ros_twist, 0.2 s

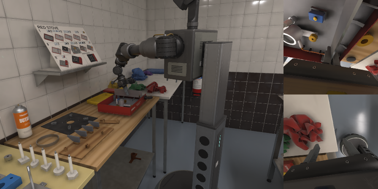R 403 -381 133, 16 -7 -98, -93 -34 -13, 76. L 559 57 81, -36 -13 -92, 35 -94 0, 3. Camera -444 1059 513, 62 -73 -30, -77 -64 -2

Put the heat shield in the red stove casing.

right_twist: {linear: {x: 0.000, y: 0.000, z: 0.000}, angular: {x: 0.00, y: 0.00, z: 0.00}}
right_gripper: {position: 0.076}
left_twist: {linear: {x: -0.002, y: -0.007, z: -0.003}, angular: {x: 0.00, y: 0.00, z: 0.00}}
left_gripper: {position: 0.000}
